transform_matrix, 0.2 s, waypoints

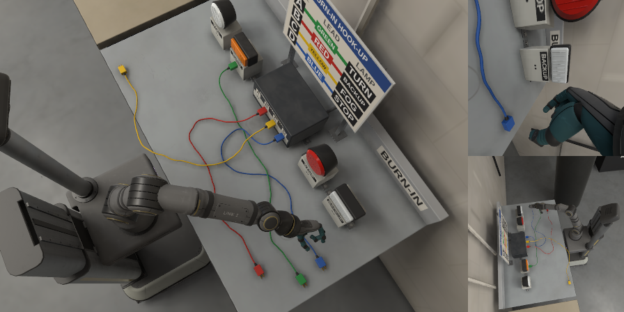R 500 -374 105, 0 -68 -73, 100 -5 5, 24, tips 13 14 105, 12 65 106, 5 37 62. Base. Camera 241 -357 1255, 15 28 -95, 87 -49 0
matrix: 0.068 0.998 0.001 0.500 0.728 -0.048 -0.684 -0.374 -0.682 0.047 -0.730 0.105; gripper: 0.024; thumb: 0.013 0.014 0.105; index: 0.012 0.065 0.106; middle: 0.005 0.037 0.062
base: 0.000 0.000 0.000

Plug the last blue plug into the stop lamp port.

matrix: 0.015 1.000 -0.013 0.497 0.704 -0.020 -0.710 -0.382 -0.710 0.001 -0.704 0.096; gripper: 0.025; thumb: 0.012 0.014 0.105; middle: 0.005 0.036 0.062
